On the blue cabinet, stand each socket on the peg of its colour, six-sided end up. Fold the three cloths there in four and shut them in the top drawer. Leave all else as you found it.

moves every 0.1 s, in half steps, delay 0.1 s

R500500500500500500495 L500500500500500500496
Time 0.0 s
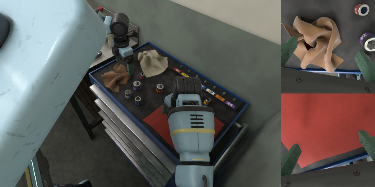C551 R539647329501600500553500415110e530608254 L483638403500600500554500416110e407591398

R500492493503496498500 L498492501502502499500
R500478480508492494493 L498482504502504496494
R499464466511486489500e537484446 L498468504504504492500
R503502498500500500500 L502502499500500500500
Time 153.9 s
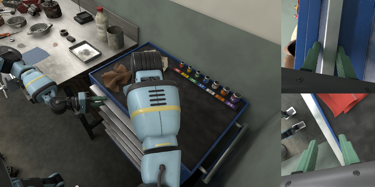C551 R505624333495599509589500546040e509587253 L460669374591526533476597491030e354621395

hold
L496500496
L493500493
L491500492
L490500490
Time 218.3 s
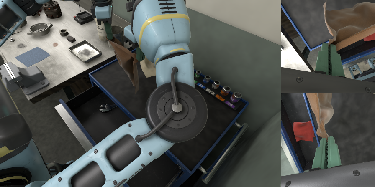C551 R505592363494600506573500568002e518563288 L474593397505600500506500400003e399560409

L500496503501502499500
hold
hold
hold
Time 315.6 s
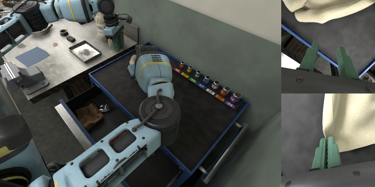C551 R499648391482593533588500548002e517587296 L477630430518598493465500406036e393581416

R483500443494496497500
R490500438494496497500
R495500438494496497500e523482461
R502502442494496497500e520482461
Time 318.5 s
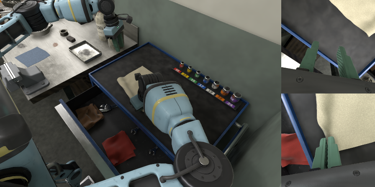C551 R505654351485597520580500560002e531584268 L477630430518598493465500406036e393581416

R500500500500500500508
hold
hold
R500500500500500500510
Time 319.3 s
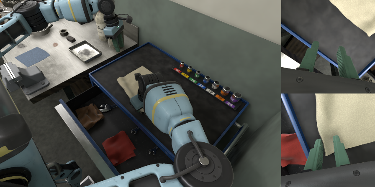C551 R505654351485597520580500560020e531584268 L477630430518598493465500406036e393581416

hold
hold
hold
R503492500499498499500 L503504494501504501500
R503480500497498497500 L507510484501508501500
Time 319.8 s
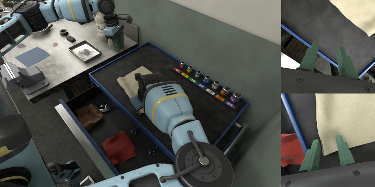C551 R505653351485597520580500560030e531583268 L477630430518598493465500406036e393581416

R504468501496496496500 L512516476502512504500
R506464505494494495500 L516522468503516506500
R514470511491494495500 L519530460504520507500
R525480518488494492503e488478533 L520534453505524510500
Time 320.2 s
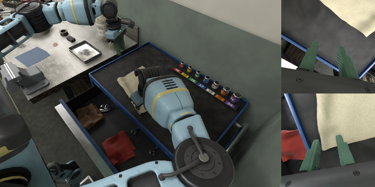C551 R506647352488598515578500563030e530579271 L480634424514599493455500411036e398583414

R535488530488492489500e483482544 L521536448505524510500
R544494538488492489500e479492552 L521536448506524508500
R545498540490496490500 L520536450506524508500
R542504534491496492500 L518538451506522508500
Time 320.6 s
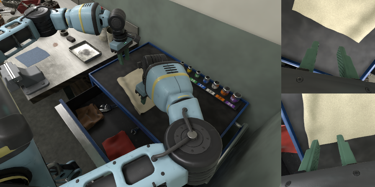C551 R515644359494600506574500567033e525577281 L485642413506600495439500421036e406586410

R535514527493496493500 L517532458507520507500
R526520522496498493500 L513524466506516505500
R516522515497500494500 L508520474504512504500
R510516510498500496500 L505514483503508503500
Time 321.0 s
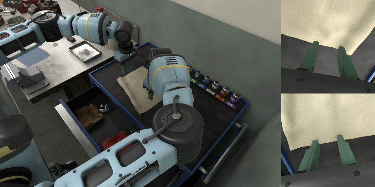C551 R522648364499600501573500568033e522580289 L488649404501600499429500430036e411588407

R506508505 L503508491
hold
hold
hold
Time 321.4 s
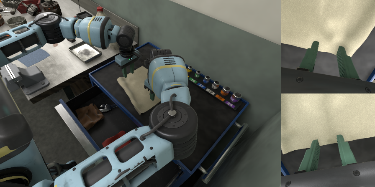C551 R523649365500600500573500569033e521581289 L488650402500600500427500432036e412589406

R499508499 L497506500499500501500
R500514497 L493512499
R498522496 L490520499497500503500e494504503
R498524496 L489522500497500503500e496504502
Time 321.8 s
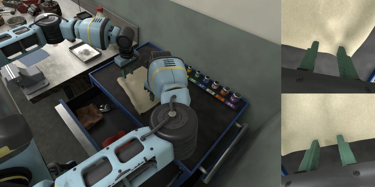C551 R522652365500600500573499568033e522582289 L487653402498600499427498432036e412589407

R500524497 L493522502
R501520499 L497522500
R500516500 L500518500
R500510500 L501510499
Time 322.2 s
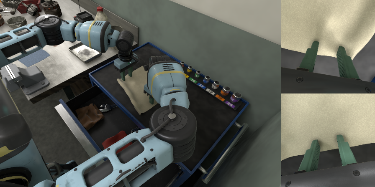C551 R522656364500600500573500568033e522584289 L486657402498600498427497432036e411591407

R500508500 L500506500500500500497
R500508500 L500506500500500500508
hold
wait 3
R500508500500500500495 L501506501499500501495
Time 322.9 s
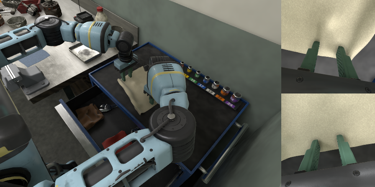C551 R522656364500600500573499568033e521585289 L486657402498600499427498432033e411592407

R500508500500500500490 L501506501499500501490
L500506500
R501508501499500501495 L500506500499500501495
hold
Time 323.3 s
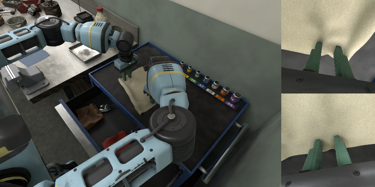C551 R522656364500600500573499568019e521585290 L486657402497600498427497432019e412592406

R500508500500500500494 L501506501499500501495
hold
R501508499500500500496 L499506501499500501495
L499506501497500503500
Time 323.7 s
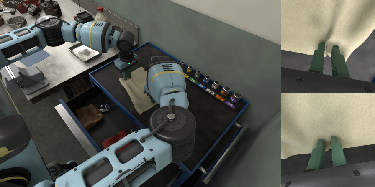C551 R522656365500600500573499568010e521585289 L486657402497600497427496432010e412592406

hold
hold
hold
R500508500500500500497 L500506500499500501497
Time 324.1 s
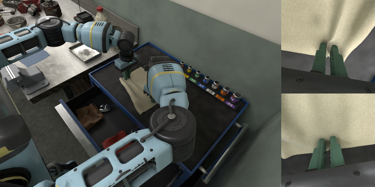C551 R522656364500600501573499568009e521585289 L486657402496600496427494432009e413592406

L500506500499500501504
R501508499499500501504
hold
R500508500500500500495 L500506500500500500490
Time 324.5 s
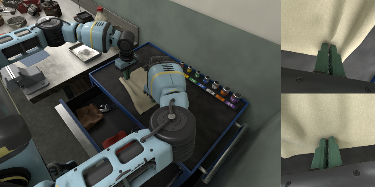C551 R522656364500600501573500568006e521585289 L486657402496600496427494432004e413592406

hold
hold
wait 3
R501500499 L499498501
R501492499 L499492501501500499500
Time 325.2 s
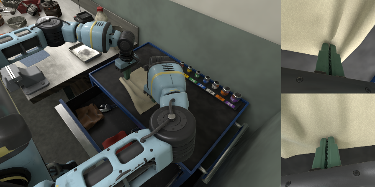C551 R522656364500600501573499568002e522585289 L486657402496600496427494432002e412592406

R500480500e499482501 L501480501
R500470500 L500468500503500497500
R500462500 L499460499504500496500
R500458500 L499458499506500497500
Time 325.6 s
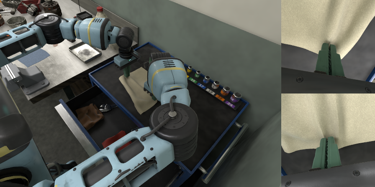C551 R522650364500600501573499568002e522581289 L486650402498600498427498432002e411589407

R500452500 L499452499
R500450497 L499450499501500499500
R497448497 L497448497e494468503
R496446496e497468497 L494446495e496466502
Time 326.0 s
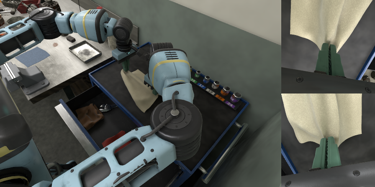C551 R522638364500600501573499568002e522575287 L486639402500600500427500432002e409582408

R493448493e497466494 L491446495e494470500
R491448492 L491448495
R490456490 L491456492
R490460490 L490460490
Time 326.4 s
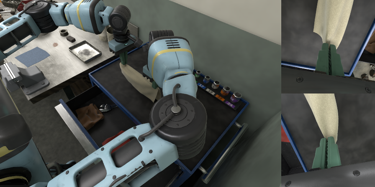C551 R520627362500600501573499568002e521569285 L484627400500600500427500431002e408576408

R487468488 L487468488
R481474482 L483474484
R474478475 L474480478
R469482471497500500500 L468482473
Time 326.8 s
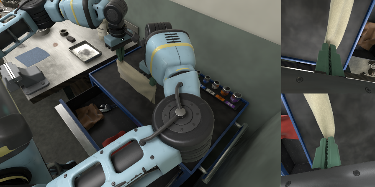C551 R516621359500600501573499568002e522565282 L480621397500600500427500431002e405573410

R469490471e505484480 L468488470
R472492474e505484480 L471492473e479488508
R479496478 L477496481
R485496486 L485496486
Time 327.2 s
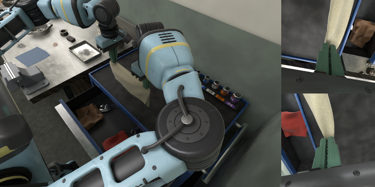C551 R510618353501600500573499568002e523562277 L474619391500600500427500432002e400571411

R493502493 L493502493
R499502499
hold
hold
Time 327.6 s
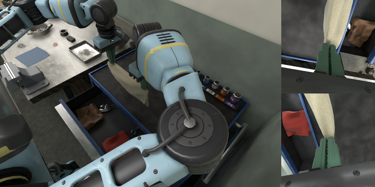C551 R509618352500600500573500568002e524562277 L473619390500600500427500431002e400571412

hold
hold
hold
hold
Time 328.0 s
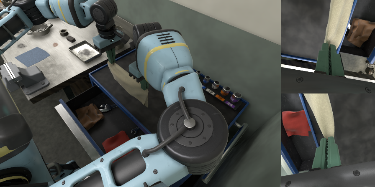C551 R509618352500600500573500568002e524562277 L473619390500600500427500431002e400571412

hold
hold
hold
hold
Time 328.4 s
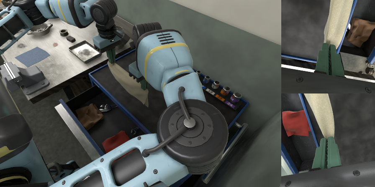C551 R509619352500600500573500568002e524562277 L473619390500600500427500431002e400571412

hold
hold
hold
hold
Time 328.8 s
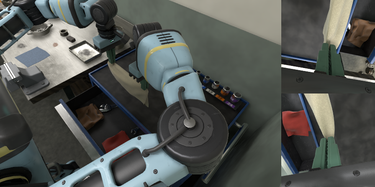C551 R509619352500600500573500568002e524562277 L473619390500600500427500431002e400571412

R496502496 L496504496
R490506490 L491508492
R485512486 L486512489
R484518485 L483518486
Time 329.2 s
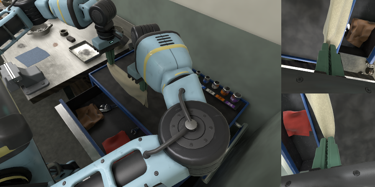C551 R507620350500600500573500568002e524563276 L471620389500600500427500431002e399572412

R485526486 L484526485
R488534489499500501500 L488534489499500501500
R494538492496500504500 L493538493496500504500
R498540496496500504500e503516506 L497540497496500504500
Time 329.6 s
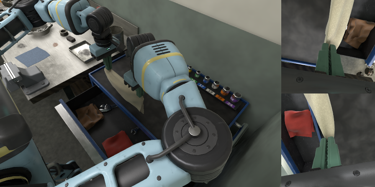C551 R504627348499600498573502568002e526566275 L468627386499600499427498432002e398576414

R506538505496500504500e500516508 L506538505496500504500
R513534512496500504500e499520513 L513532512496500504500
R522530521 L520528519497500503500
R526530525497500503500 L526530525497500503500
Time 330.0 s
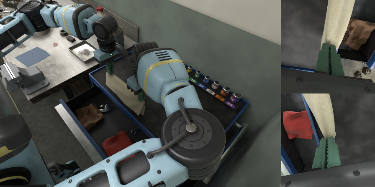C551 R507635350496600496573506568002e525570278 L471635388495600496427494432002e400580413

R529526527497500503500 L529528527497500503500
R529526527497500503500 L531526529497500503500
R528526526497500503500 L529528525497500503500
R525528523497500503500 L526528522497500503500
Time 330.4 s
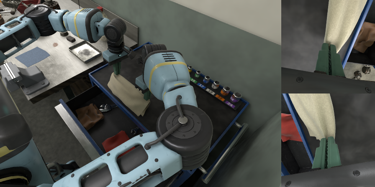C551 R513641356493599493573510568002e523576284 L477641394493599493427490432002e406584410

R523528522497500503500 L523528522497500503500
R522530523497500503500 L523530522497500503500e526510484
R525530523497500503500 L523530522497500503500
R523528522 L525528520497500503500
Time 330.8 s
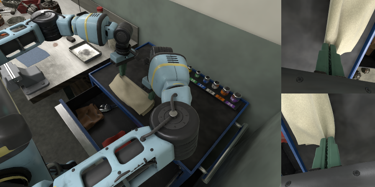C551 R519647361490599491572514568002e520581290 L483647399490599491428486432002e412587407

R523528522497500503500 L525528520497500503500
R523524522497500503500 L523524522499500504500
R520520519 L522520521
R517516516499500501500 L519516515499500501500
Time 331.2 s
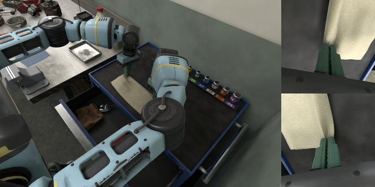C551 R523652365488599489572516568002e517586296 L487653403487599489428483433002e417590402

R513512512 L514510511
R509508508 L509506508499500501500
R504504504500500500500 L504504504
hold
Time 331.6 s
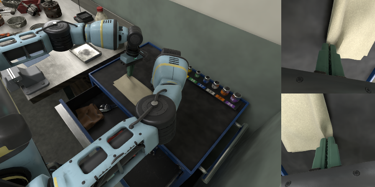C551 R526654368487598488572517567002e513589300 L490655406486598488428482433002e422592398

hold
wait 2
R501500501500500500510 L500500500500500500510
R501500501500500500508 L500500500500500500509
hold
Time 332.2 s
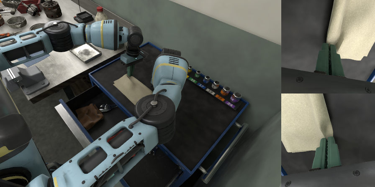C551 R526654368487598488572517567009e513589301 L490655406486598488428482433012e422592397

L500500500500500500497
L500500500500500500495
L500500500500500500504
hold
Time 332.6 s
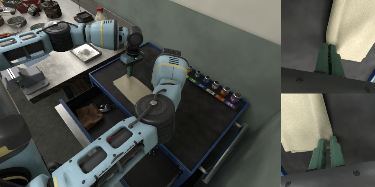C551 R526654368487598488572518567010e513589301 L490655406486598488428482433003e422592397

hold
R500500500500500500510 L500500500500500500509
hold
hold
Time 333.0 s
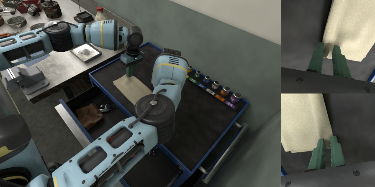C551 R526654368487598488572518567020e513589301 L490655406486598488428482433020e422592397

hold
R500500500500500500510 L500500500500500500510
hold
hold
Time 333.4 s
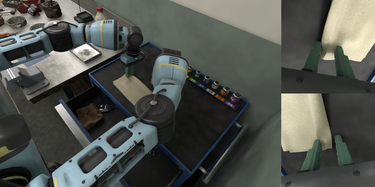C551 R526654368487598488572518567030e513589301 L490655406486598488428482433030e422592397

hold
hold
R499498499503500497503 L500498500503500497503
R499494499505500494508e515482484 L499494499505500494508
R498490496508500491500 L496490499510500490500
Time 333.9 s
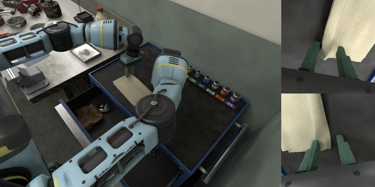C551 R526654368489599490572515568037e514587299 L490655406488599489428484433038e421592399

R498490496512500487508 L497490497512500487508
R497492497515500484500 L497492497515500484500
R497494497518500481504 L497494497518500481504
R497498497515500484500 L499498499515500481500e465486525
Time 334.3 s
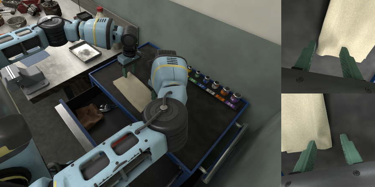C551 R525652367500600500573501569050e520582291 L489653405499600500427499432050e412589406

R497502497511500488500 L499504499511500486500
R497512497507500493500 L499512499
R497518497 L499522499
R500516497 L500520500
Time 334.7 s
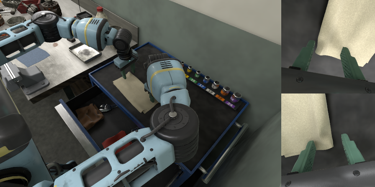C551 R525653367508599507572490568050e522581288 L489654405507600507427510432050e409588408

R500510500 L500512500
R504506504 L501504501
R509504508
R513504512 L503504503
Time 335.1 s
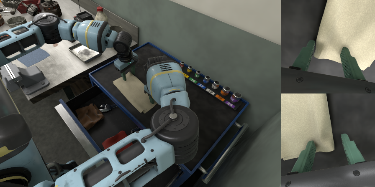C551 R525655367508599507572490568050e522583289 L489656405507600507427510432050e410590408

R516504515 L504504504
R513504512 L504502504
R509502508e495496509 L504500504
R506492505 L502492504
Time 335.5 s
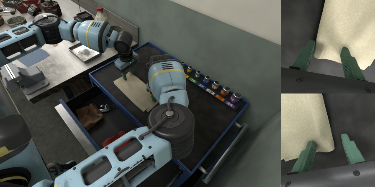C551 R527655369507600507572490568050e521584291 L489656405507600506427509432050e410590407

R506480503 L500480503
R503472500 L500472503
R501472499 L500470500
R501478499 L499476501
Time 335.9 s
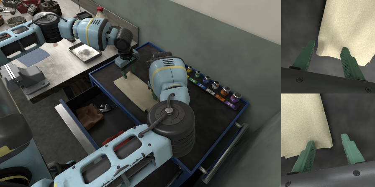C551 R528651370508599507572490568050e520581291 L490653406507600506427509432050e410588408

R500484500 L499484501
R500492500
L500498500
hold
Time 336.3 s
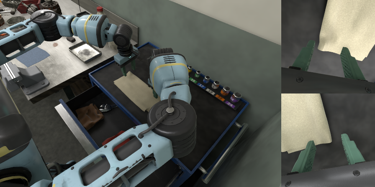C551 R528648369508599507572490568050e521580290 L489649406507600506427510432050e409587408

hold
R499498501500496500500 L499500499499496499500
R497496503499492501497 L497498497497492497500
R496496504497488503500 L496496493497488497500
R495496506496482502500 L493494488494484497497
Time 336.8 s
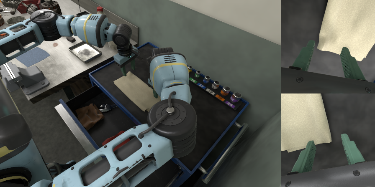C551 R528647370507600507569491571047e520580291 L489648406508600506430510429050e408587409

R492492506496476502500 L491494483493478496500e486494509
R490490507497474503497 L490492482491474495500e482494510
R489490509497472503500 L491492480490472493500e482498510
R488492507494470503500 L491492480490472493496
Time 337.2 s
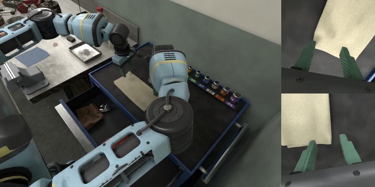C551 R526646371504600505556494583044e519580293 L487647402511599502444508417047e405586411

R488496507494472503500 L492494479489472495500
R488496510494472503496 L492494476489474495500
R489496509496470502500 L492496476490474493500
R488498510497470503500e488496516 L492498476491472495496
